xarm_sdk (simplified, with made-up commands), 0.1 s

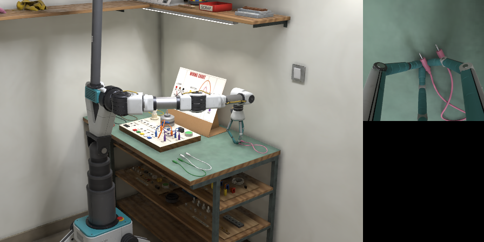R 735 -356 832, 0 -1 -100, 66 -75 1, 8, tips 0 -9 198, 13 7 199, -6 0 199. Base. Camera -1158 -2288 1935, 57 75 -34, 79 -61 0
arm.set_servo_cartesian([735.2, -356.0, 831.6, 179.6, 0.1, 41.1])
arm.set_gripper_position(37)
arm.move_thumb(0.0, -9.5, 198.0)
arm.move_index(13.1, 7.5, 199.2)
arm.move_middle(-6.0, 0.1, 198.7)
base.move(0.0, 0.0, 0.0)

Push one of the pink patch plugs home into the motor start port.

arm.set_servo_cartesian([733.0, -354.7, 840.2, 179.7, 0.1, 41.1])
arm.set_gripper_position(1)
arm.move_thumb(0.0, -4.4, 196.5)
arm.move_index(0.5, -0.4, 194.2)
arm.move_middle(5.3, -2.7, 194.5)
base.move(0.1, 0.1, 0.0)
